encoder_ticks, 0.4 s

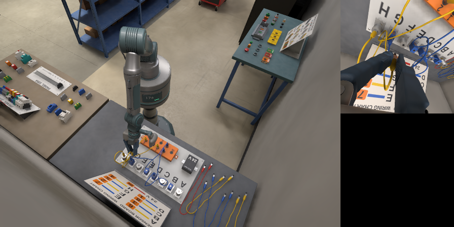R joints 19 40 118 32 -2 -18, 566 -188 172, 37 -14 -92, 53 84 8, 12. Torso joints 400. Base. Camera 1019 -147 1254, -52 18 -84, 25 97 5
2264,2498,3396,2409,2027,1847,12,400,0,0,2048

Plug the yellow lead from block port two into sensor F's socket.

2220,2532,3371,2698,1971,1655,0,400,0,0,2048
